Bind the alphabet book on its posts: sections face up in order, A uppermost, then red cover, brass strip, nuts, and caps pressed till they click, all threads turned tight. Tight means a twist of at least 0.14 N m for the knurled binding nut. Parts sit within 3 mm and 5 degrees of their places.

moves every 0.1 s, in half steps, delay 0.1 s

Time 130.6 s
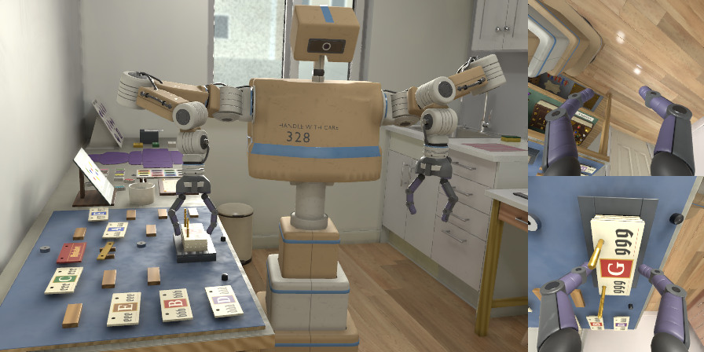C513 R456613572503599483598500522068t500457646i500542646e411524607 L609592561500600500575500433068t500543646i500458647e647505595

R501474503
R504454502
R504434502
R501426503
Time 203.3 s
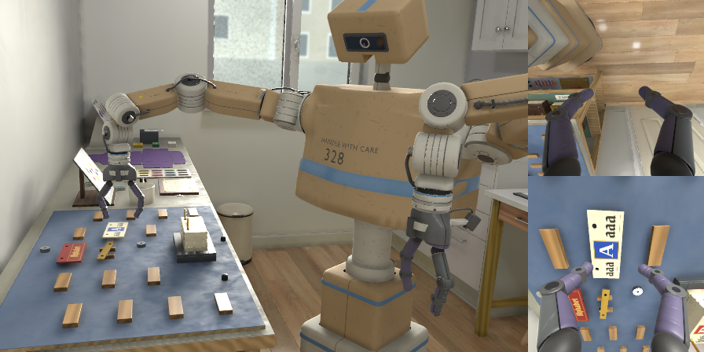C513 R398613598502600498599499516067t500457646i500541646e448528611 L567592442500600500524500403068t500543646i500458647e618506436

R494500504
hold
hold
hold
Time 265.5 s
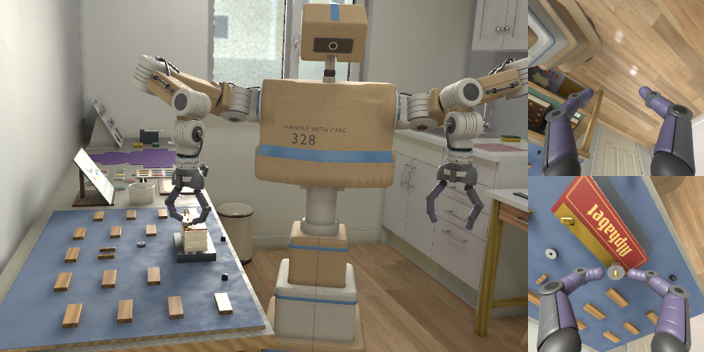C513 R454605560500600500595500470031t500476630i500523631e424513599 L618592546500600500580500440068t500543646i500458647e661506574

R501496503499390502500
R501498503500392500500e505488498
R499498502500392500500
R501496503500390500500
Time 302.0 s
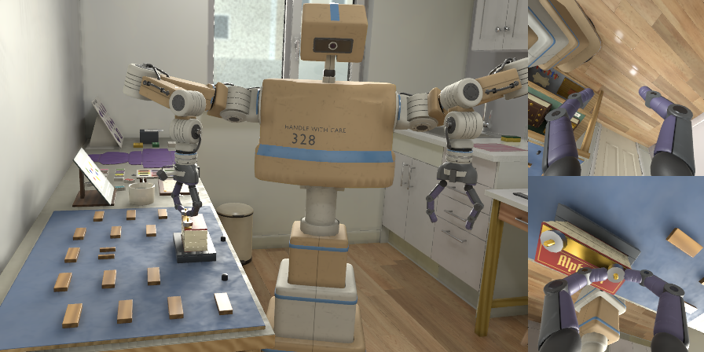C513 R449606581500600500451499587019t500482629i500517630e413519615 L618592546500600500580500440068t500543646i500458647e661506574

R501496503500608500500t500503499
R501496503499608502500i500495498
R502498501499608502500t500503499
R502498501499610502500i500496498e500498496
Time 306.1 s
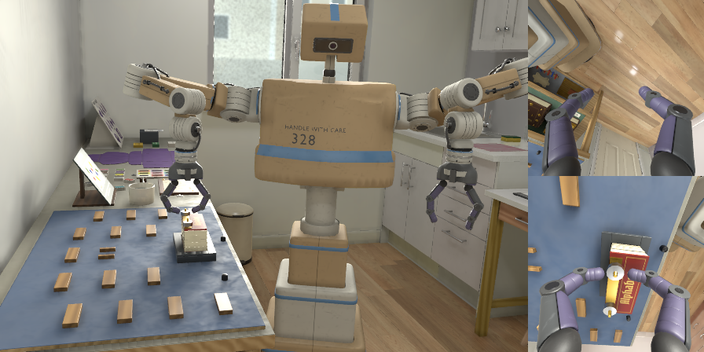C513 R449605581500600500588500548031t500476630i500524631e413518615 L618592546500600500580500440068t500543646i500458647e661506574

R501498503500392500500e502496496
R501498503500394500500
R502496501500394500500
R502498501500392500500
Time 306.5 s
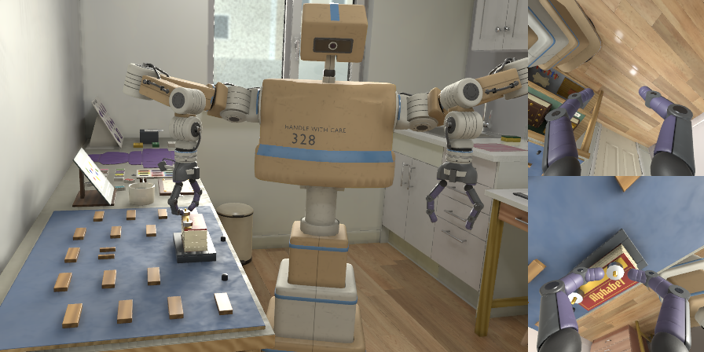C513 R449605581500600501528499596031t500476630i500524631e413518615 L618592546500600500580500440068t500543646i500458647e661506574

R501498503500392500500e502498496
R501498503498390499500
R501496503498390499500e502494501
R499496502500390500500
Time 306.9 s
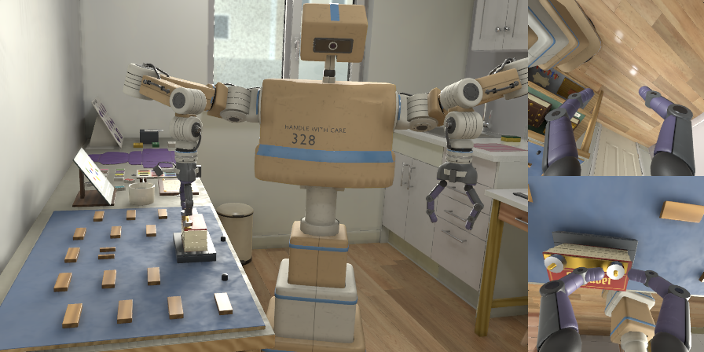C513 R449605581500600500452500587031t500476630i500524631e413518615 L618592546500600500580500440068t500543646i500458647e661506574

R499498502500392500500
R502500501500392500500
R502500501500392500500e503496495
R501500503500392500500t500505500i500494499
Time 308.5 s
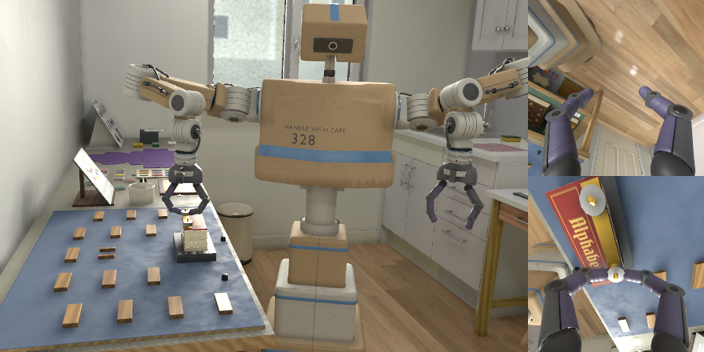C513 R449606581500600501404500528019t500482629i500517630e413518615 L618592546500600500580500440068t500543646i500458647e661506574

R504496502499608502500
R503498504500610500500
R501498503500608500500
R502496501500610500500e502498496
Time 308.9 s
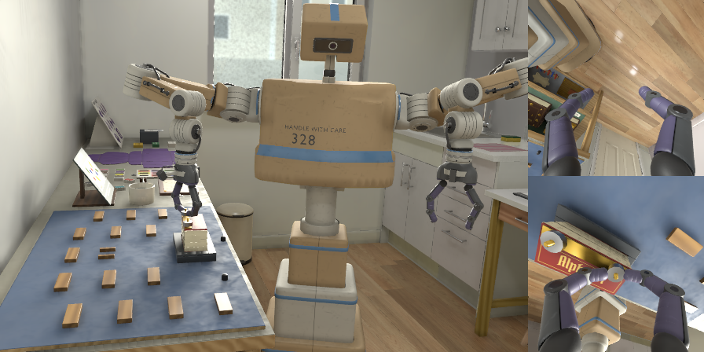C513 R449606581500600501452500588019t500482629i500517630e413519615 L618592546500600500580500440068t500543646i500458647e661506574

R502496501499608502500
R501498503499608502500i500493497
R501498503500608500500
R501496503500608500500i500494498e504494497
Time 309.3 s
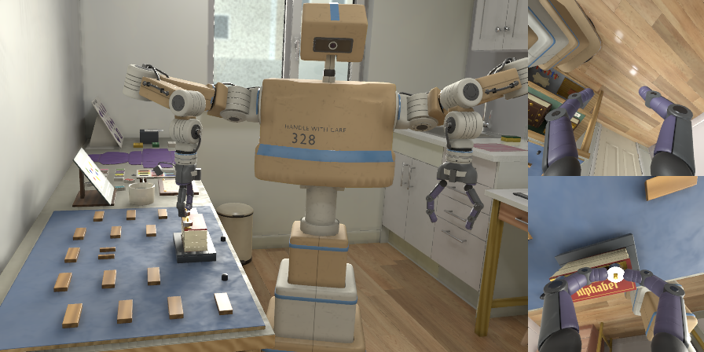C513 R449606581500600500528500596019t500481629i500517630e413519615 L618592546500600500580500440068t500543646i500458647e661506574

R501496503500606500500t500503499
R501498503500608500500i500495498
R501498503500608500500t500502499
R501498503499610502500i500496498
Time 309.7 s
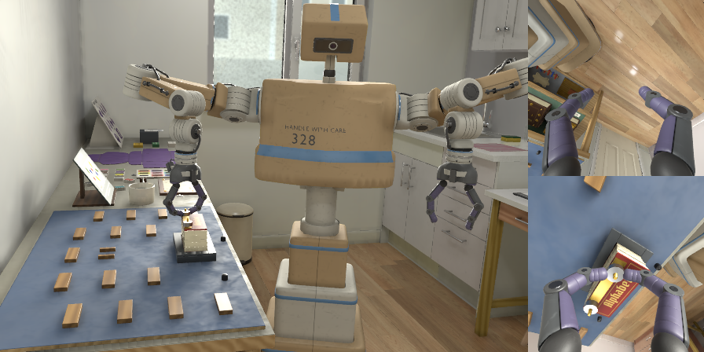C513 R449606581500600500587500549019t500481630i500517630e413519615 L618592546500600500580500440068t500543646i500458647e661506574

R501498503500608500500e502500496
R501498503500608500500t500502499
R501498503500610500500
R501498503500608500500e502500496
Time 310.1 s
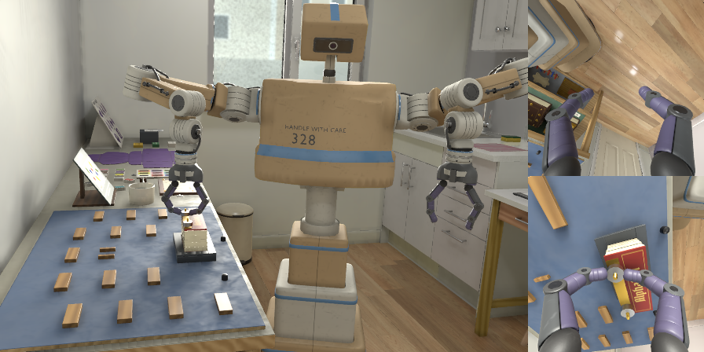C513 R449606581500600500596500472019t500481630i500517630e413520615 L618592546500600500580500440068t500543646i500458647e661506574

R501496503500608500500
R501496503500608500500
R501498503499608502500t500504498i500494498
R500498504499608502500e501496498
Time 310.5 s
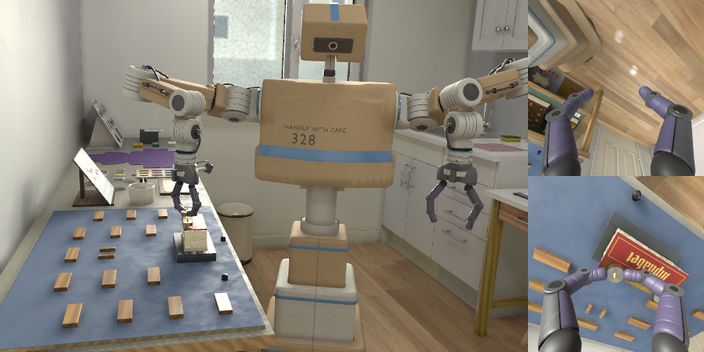C513 R449606581500600501549501413019t500481630i500517630e413520614 L618592546500600500580500440068t500543646i500458647e661506574

R503496504498608499500
R503496504498600499500t500503499
R501498503500566500500
R501498503500524500500
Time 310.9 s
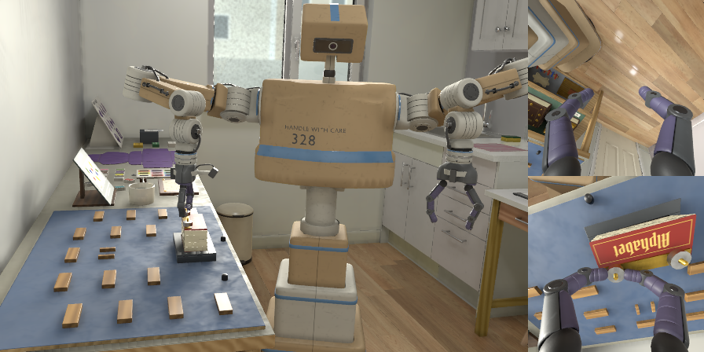C513 R449606581500600500478500402019t500482629i500517631e413520615 L618592546500600500580500440068t500543646i500458647e661506574

Rt500502499i500494498
hold
R503496504500500500500i500496498
R503496504500504500500t500501500i500498500
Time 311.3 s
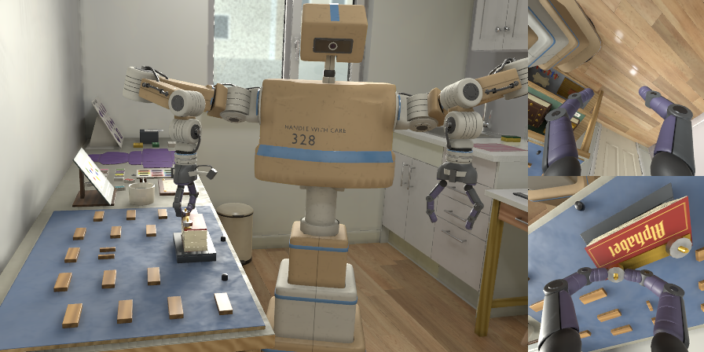C513 R449606581500600500473500404019t500482630i500517631e413520615 L618592546500600500580500440068t500543646i500458647e661506574

R503498504500506500500t500499500i500501500
R503496504t500497500i500503500
R501492503500494500500t500494500i500505500
R502492501500456500500t500496500
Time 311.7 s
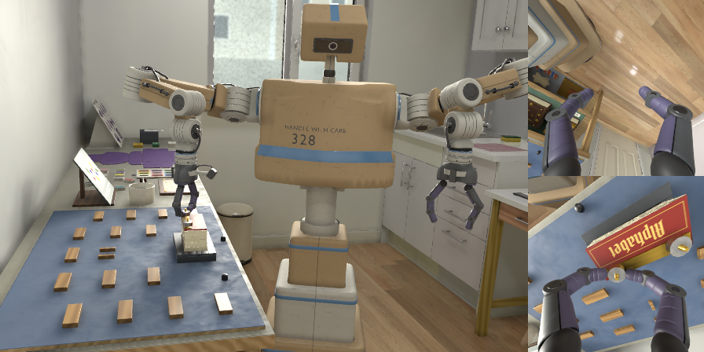C513 R449606581500600500472500404026t500479630i500521631e413520615 L618592546500600500580500440068t500543646i500458647e661506574

R500492500500416500500e505492494
R500494500500398500500e505492494
R502494501500392500500
R501496503500392500500
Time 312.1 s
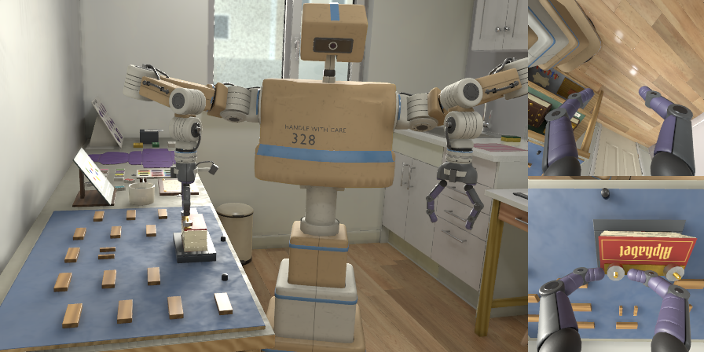C513 R449605581500600501539501408030t500476630i500523631e413519615 L618592546500600500580500440068t500543646i500458647e661506574

R501496503500392500500e501496498
R501496503500392500500
R501496503500390500500
R501498503500392500500
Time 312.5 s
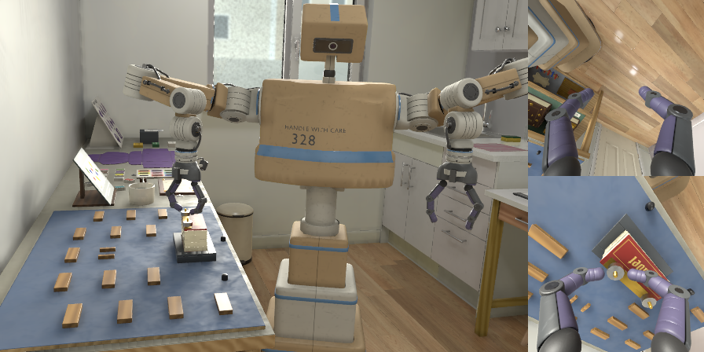C513 R449605581500600500592500461030t500476630i500523631e413519615 L618592546500600500580500440068t500543646i500458647e661506574

R501498503500390500500e502498496
R501498503500390500500
R502496501500390500500e502494496
R501498503500392500500
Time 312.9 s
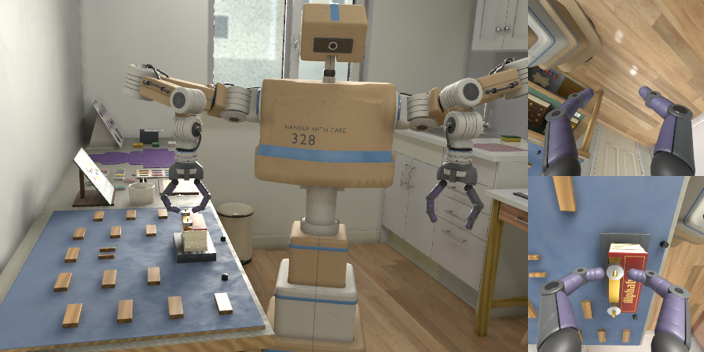C513 R449605581500600500592500539030t500476630i500523631e413519615 L618592546500600500580500440068t500543646i500458647e661506574

R499498502500394500500
R499498502500392500500e501498498
R501496503500392500500
R502496501500390500500
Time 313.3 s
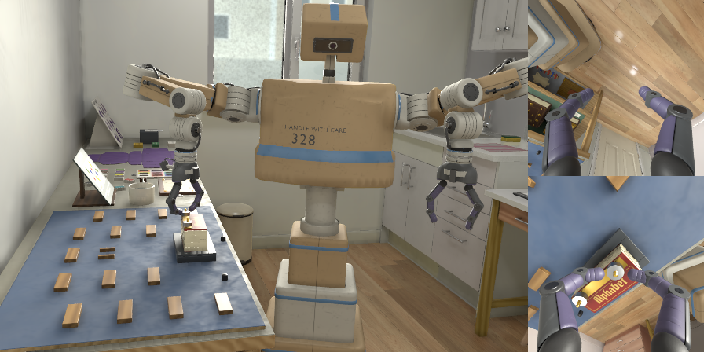C513 R449605581500600500538500592030t500476630i500523631e413518615 L618592546500600500580500440068t500543646i500458647e661506574

R502498501500390500500e502496496
R501498503500394500500
R501496503500390500500
R501496503500392500500
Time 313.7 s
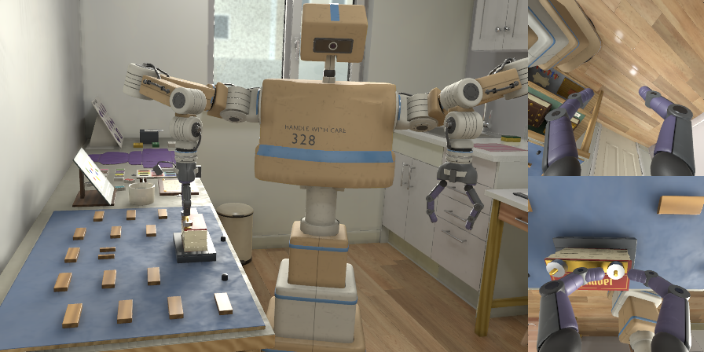C513 R449605581500600500461500592030t500476630i500523631e413518615 L618592546500600500580500440068t500543646i500458647e661506574

R501498503500390500500e501494498
R501498503500392500500
R502498501500390500500
R502500501500390500500
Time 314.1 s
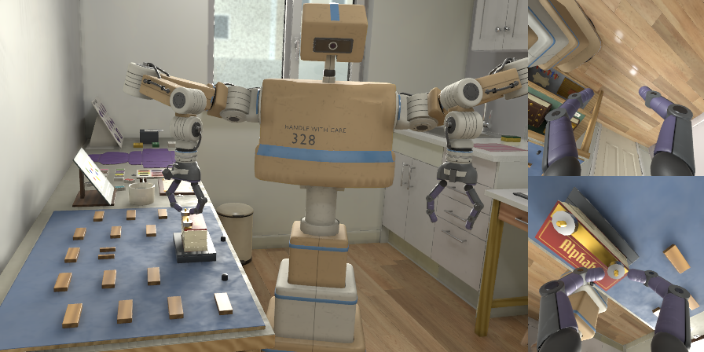C513 R449605581499600500407499537030t500476630i500523631e413518615 L618592546500600500580500440068t500543646i500458647e661506574

R501502503500390500500t500506500i500494499e502498496
R501502503501390498500
R500500500501400498500
R501502503500434500500t500500499i500498499
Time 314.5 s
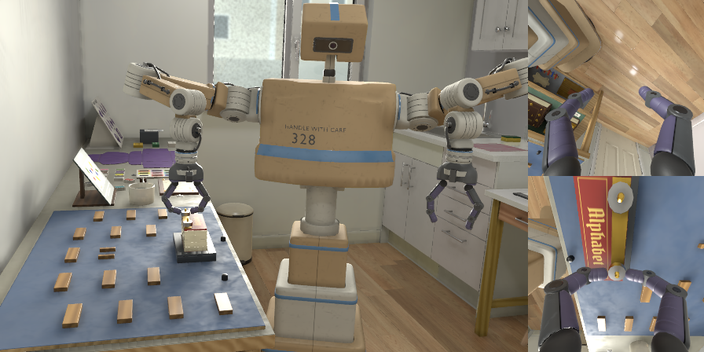C513 R449606581500600501407500462022t500482630i500520631e413518615 L618592546500600500580500440068t500543646i500458647e661506574

R501502503t500501498i500495497
Rt500502498i500493496
R501498503500508500500
R501498503500544500500t500504499i500493498
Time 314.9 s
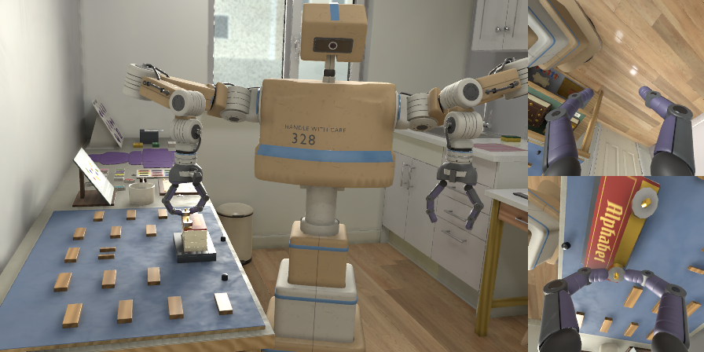C513 R449606581500600500411500454020t500482628i500518629e413518615 L618592546500600500580500440068t500543646i500458647e661506574

R504498502500582500500e502496496
R504498502500604500500
R501496503500608500500i500493498
R501498503499606502500
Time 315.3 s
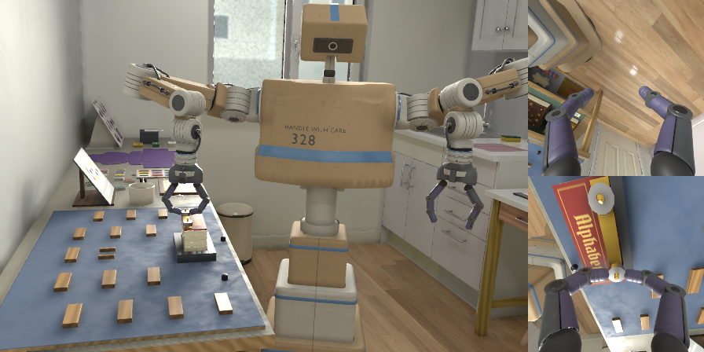C513 R449606581500600501402500520019t500483629i500518630e413518615 L618592546500600500580500440068t500543646i500458647e661506574

R501498503499606502500e503500495
R501498503499608502500
R501498503500608500500
R501498503500610500500e501498498
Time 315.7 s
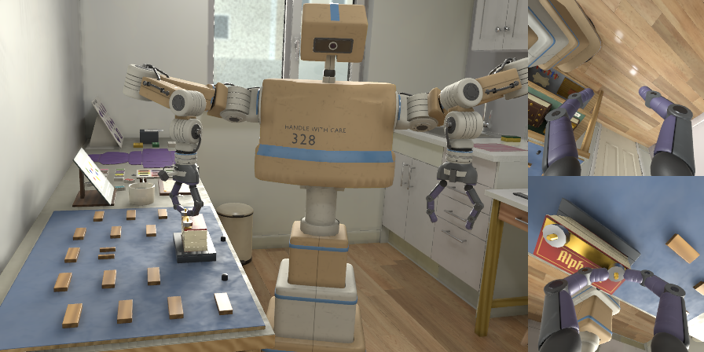C513 R449606581500600500443499582019t500482629i500518630e413519615 L618592546500600500580500440068t500543646i500458647e661506574

R501498503500610500500
R503498504499606502500
R501498503499606502500
R501498503500608500500e502498496
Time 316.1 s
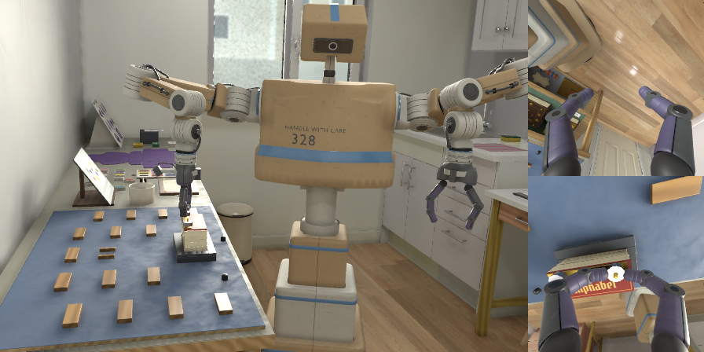C513 R449606581499600500517500598019t500482629i500517630e413519615 L618592546500600500580500440068t500543646i500458647e661506574

R501498503500610500500
R501498503500610500500
R503498504500608500500
R503498504499608502500e503496495
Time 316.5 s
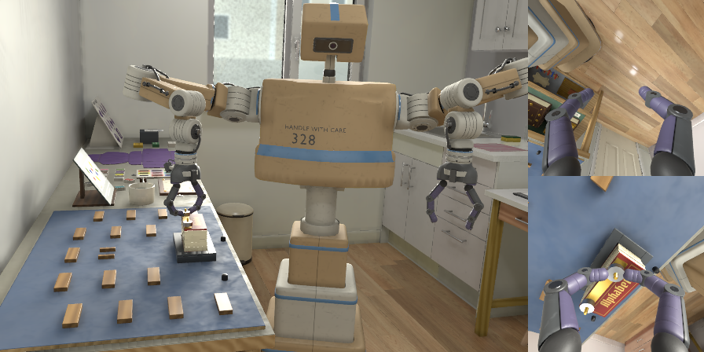C513 R449606581500600501583500556019t500482629i500517630e413520615 L618592546500600500580500440068t500543646i500458647e661506574

R501498503499608502500
R501498503500608500500i500495498
R501498503498608499500
R501498503498610499500e503496499
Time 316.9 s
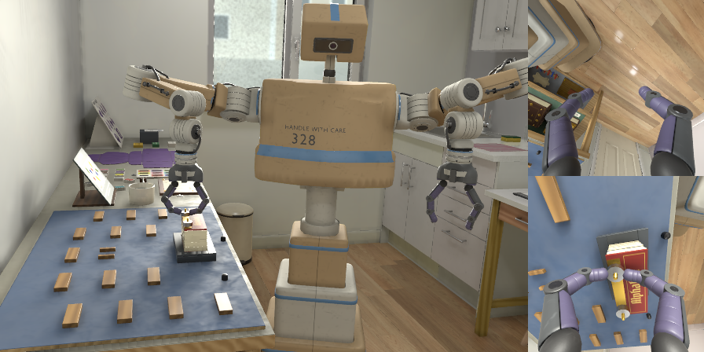C513 R449606581500600500598500482019t500482629i500517630e413520615 L618592546500600500580500440068t500543646i500458647e661506574

R501498503500610500500
R503496504500608500500
R503498504500610500500
R501498503500610500500
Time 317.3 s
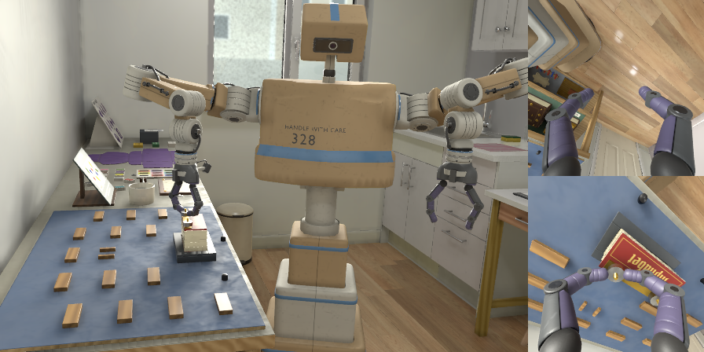C513 R449606581500600500557500418019t500482629i500517630e413520615 L618592546500600500580500440068t500543646i500458647e661506574

R501498503500610500500
R503498504499608502500e503496495
R503498504499602502500
R502496501500566500500
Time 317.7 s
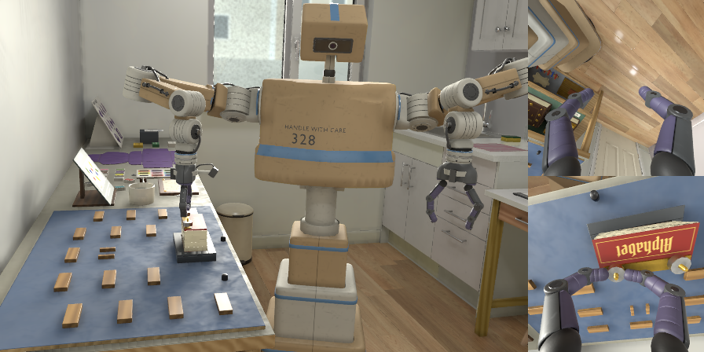C513 R449606581499600500484500401019t500482629i500518630e413520615 L618592546500600500580500440068t500543646i500458647e661506574

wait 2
Rt500504498i500493497
Rt500503499i500494498
R503498504499504502500t500501500i500498500
R503498504499508502500t500499500i500501500
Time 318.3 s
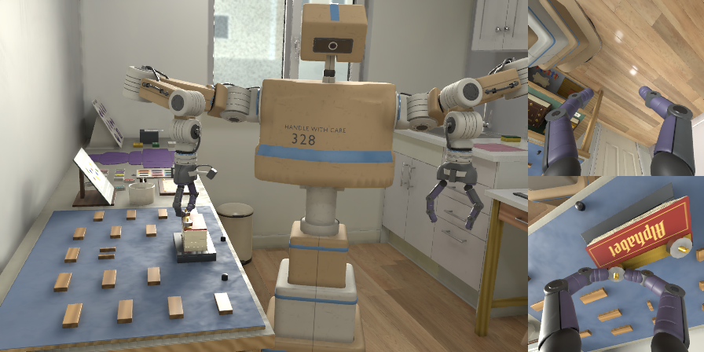C513 R449606581500600501473501404019t500482629i500518630e413520615 L618592546500600500580500440068t500543646i500458647e661506574

R504496502500506500500t500497500i500503500
R502492501500494500500t500495501i500504500
R501492503500456500500t500496500
R501492503500416500500
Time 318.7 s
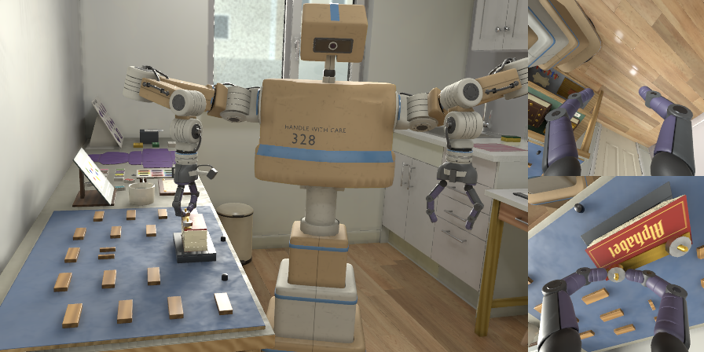C513 R449605581500600500475500403026t500478630i500521631e413520615 L618592546500600500580500440068t500543646i500458647e661506574

R501494503500396500500e504492497
R502494501500394500500t500499500i500501500
R500494500500392500500
R499496502500392500500
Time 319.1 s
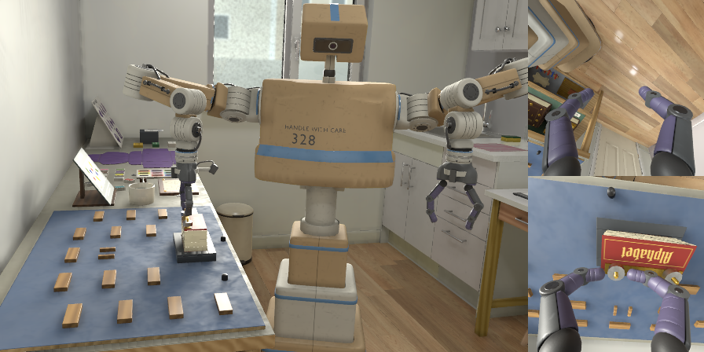C513 R450605581500600500546500411030t500477629i500523631e413519615 L618592546500600500580500440068t500543646i500458647e661506574

R501498503500390500500
R501498503500392500500e501496498
R502498501500390500500
R502496501500392500500
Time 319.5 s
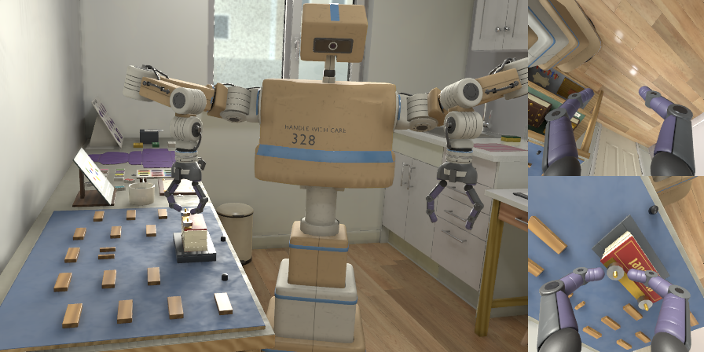C513 R449605581500600500596500471030t500476629i500523631e413519615 L618592546500600500580500440068t500543646i500458647e661506574

R501496503500392500500
R501498503500390500500e501496498
R501498503500392500500
R501498503500390500500
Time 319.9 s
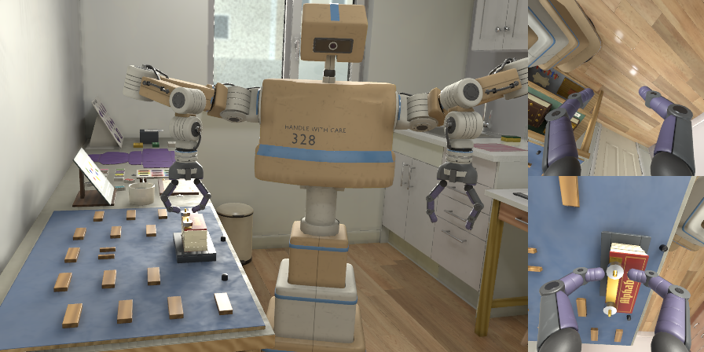C513 R449605581500600500588500547030t500476629i500523631e413519615 L618592546500600500580500440068t500543646i500458647e661506574

R501498503500392500500e505494496
R501498503500392500500
R502496501500392500500
R501496503500390500500
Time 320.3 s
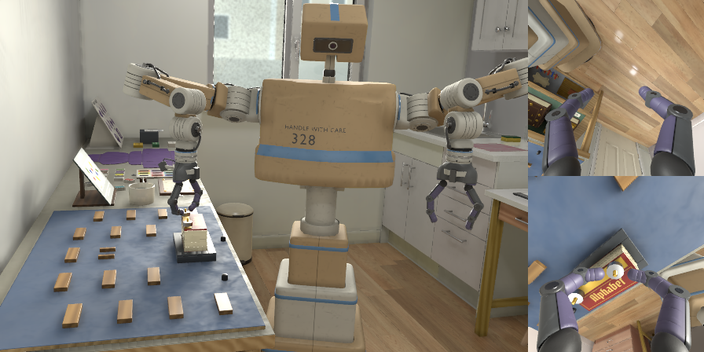C513 R449605581500600500529500596030t500476629i500523631e413518615 L618592546500600500580500440068t500543646i500458647e661506574

R499496502500390500500
R499498502500392500500e501494498
R501498503500390500500
R502496501500390500500
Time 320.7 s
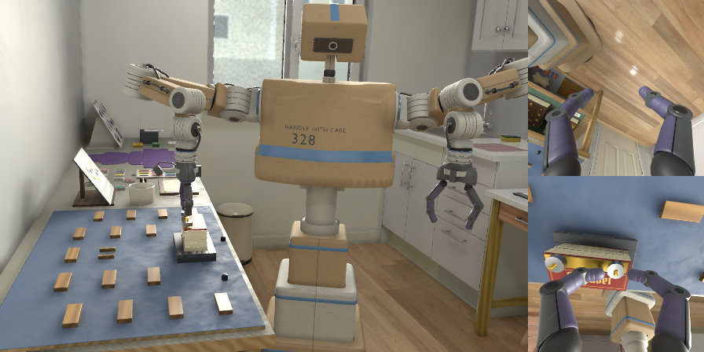C513 R449605581500600501453499588030t500476629i500523631e413518615 L618592546500600500580500440068t500543646i500458647e661506574

R502498501500392500500
R501500503500392500500
R501500503498392499500e503496499
R501500503498392499500t500505501i500495500
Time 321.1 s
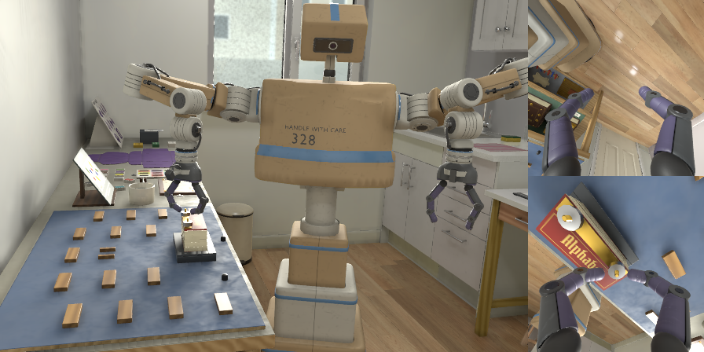C513 R449605581500600501404499528030t500476629i500523631e413518615 L618592546500600500580500440068t500543646i500458647e661506574

R501500503500392500500
R501502503502398501500i500495500
R502502501500436500500t500499499i500498499
R502502501t500503497i500491495
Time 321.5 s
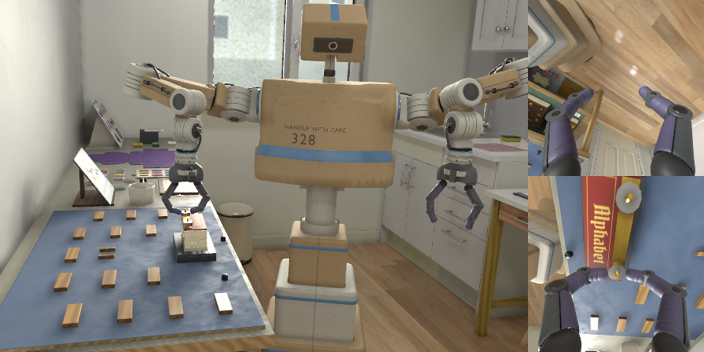C513 R449606581499600500410500457022t500481630i500520631e413518615 L618592546500600500580500440068t500543646i500458647e661506574

Rt500508495i500484491
R501498503500508500500
R503496504500544500500t500510495i500482490
R503496504500582500500e501496498
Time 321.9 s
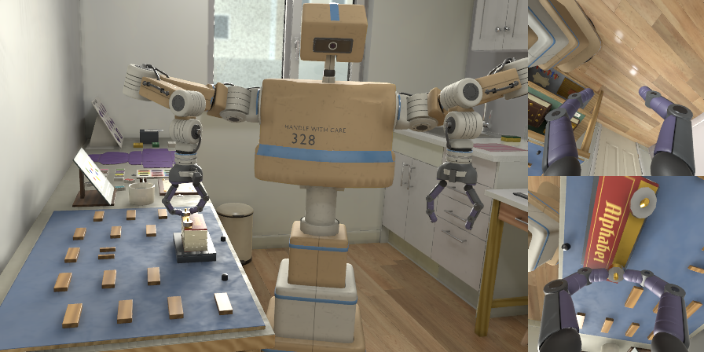C513 R449606581500600500409500457019t500482628i500517629e413519615 L618592546500600500580500440068t500543646i500458647e661506574

R501498503500602500500t500512494i500479489
R501498503500608500500
R503496504500608500500t500512494i500479488
R503498504499610502500e503496495
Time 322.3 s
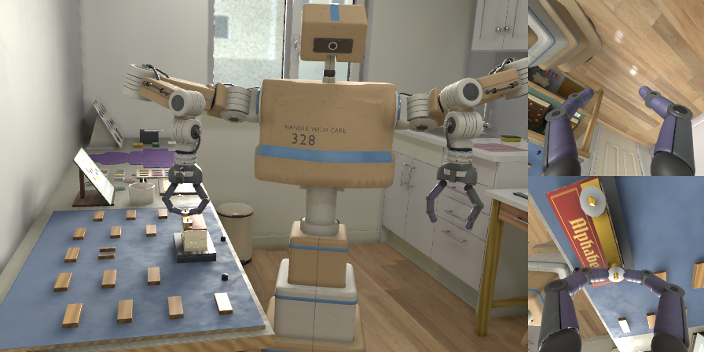C513 R449606581500600500404500529018t500482629i500517630e413519615 L618592546500600500580500440068t500543646i500458647e661506574

R503498504499608502500
R503498504500610500500
R503498504500608500500
R503498504500608500500e502494496
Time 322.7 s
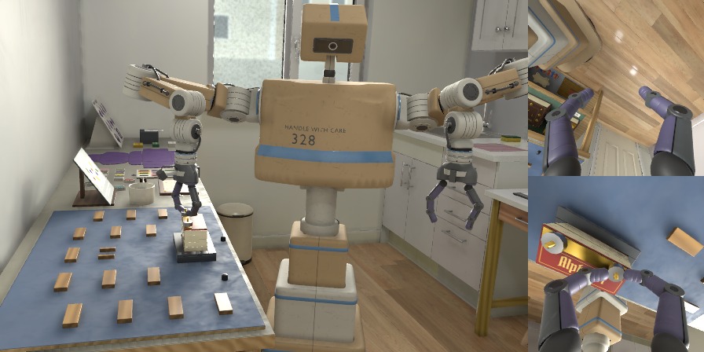C513 R449606581500600500453500588018t500482629i500517630e413519615 L618592546500600500580500440068t500543646i500458647e661506574

R503498504500606500500
R504498502500608500500
R504498502500608500500
R504498502500608500500
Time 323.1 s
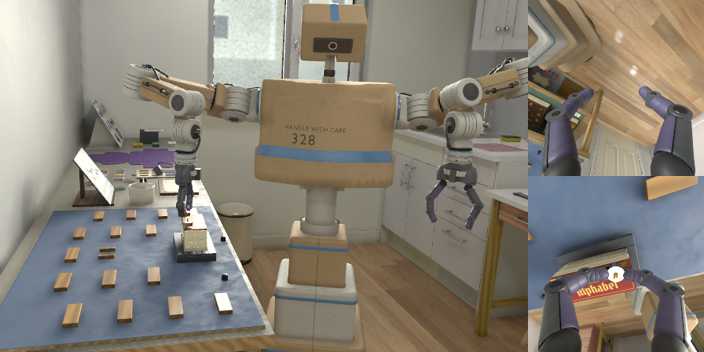C513 R449606581500600500528500596018t500482629i500517630e413519615 L618592546500600500580500440068t500543646i500458647e661506574

R504498502500608500500
R504498502500608500500e503496495
R504498502500608500500
R504498502500608500500
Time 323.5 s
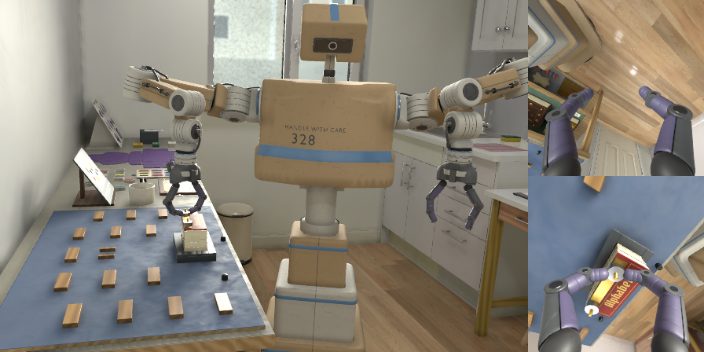C513 R449606581500600500588500548018t500482629i500517630e413519615 L618592546500600500580500440068t500543646i500458647e661506574

R504496502500608500500
R503498504500610500500e502498496
R503498504500608500500
R503498504500602500500
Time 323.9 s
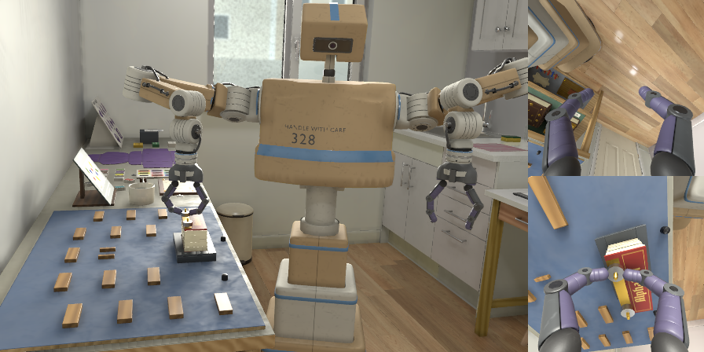C513 R449606581500600500596500472018t500482629i500517630e413519615 L618592546500600500580500440068t500543646i500458647e661506574

R503498504500564500500
R503498504500526500500
hold
hold
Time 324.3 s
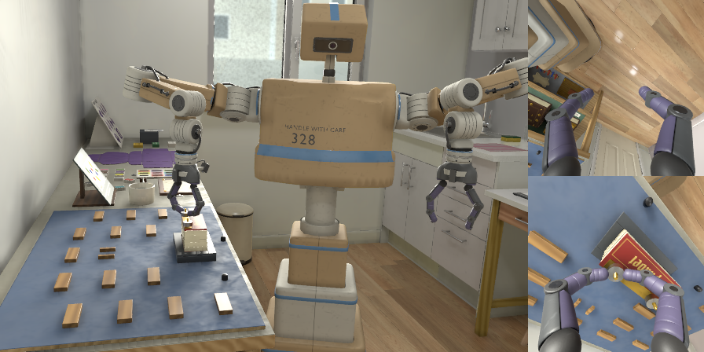C513 R449606581499600500578501438018t500482629i500517630e413520614 L618592546500600500580500440068t500543646i500458647e661506574

R503498504500522500500
R503498504500544500500
R503498504498556499500
R503496504498556499500e502494501
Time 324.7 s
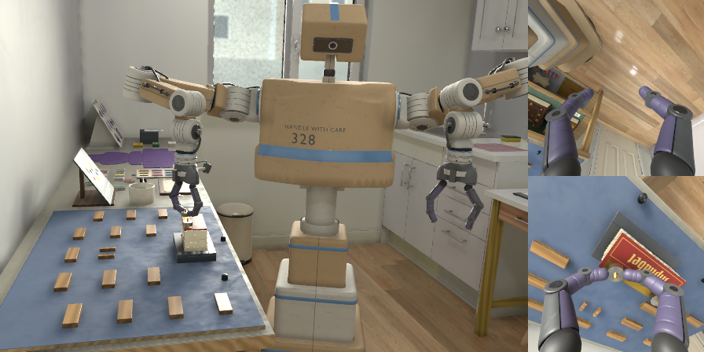C513 R449606581500600501564501423018t500482629i500517630e413520615 L618592546500600500580500440068t500543646i500458647e661506574

R503496504500556500500
R503498504500554500500
R503498504500550500500
R501498503500542500500
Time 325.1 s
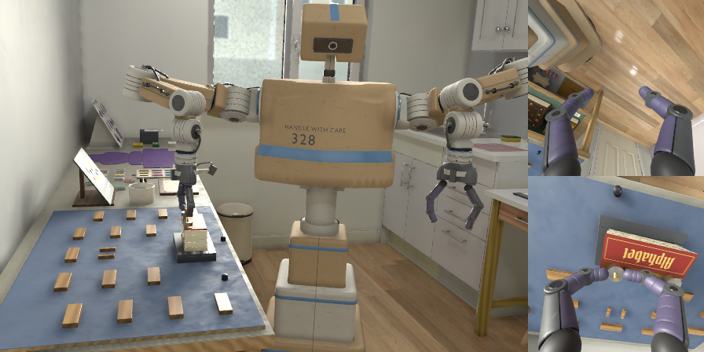C513 R449606581500600500530500405018t500482629i500517630e413520615 L618592546500600500580500440068t500543646i500458647e661506574

R501498503500540500500
R501498503500536500500
R503496504499524502500
hold
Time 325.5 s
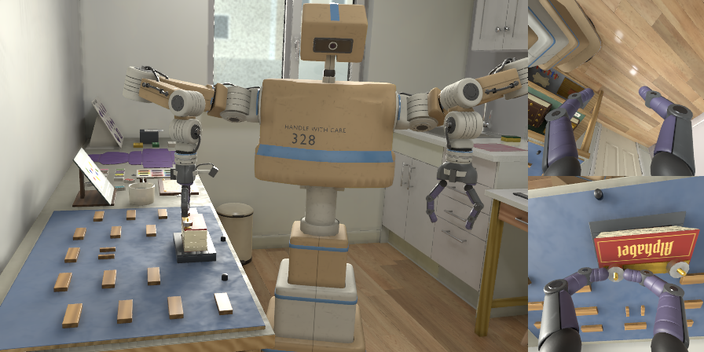C513 R449606581500600500504500400019t500482629i500517630e413520615 L618592546500600500580500440068t500543646i500458647e661506574

R501498503
R501498503500502500500
hold
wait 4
R501498503500506500500t500507496i500488494
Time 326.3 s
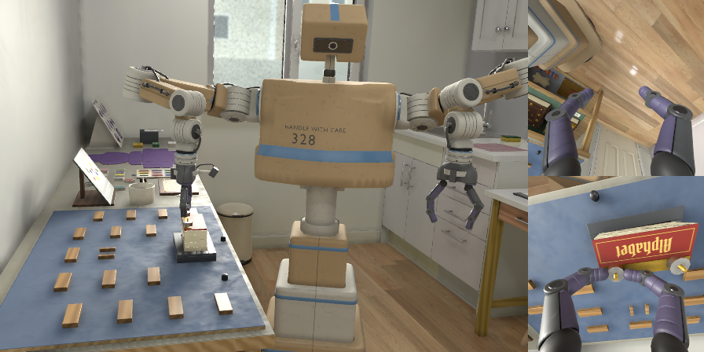C513 R449606581500600500502500400019t500482629i500517630e413520615 L618592546500600500580500440068t500543646i500458647e661506574

R501498503500508500500t500499500i500499500
R501498503500508500500t500498500i500502500
Rt500496500i500504500
Rt500494500i500506500
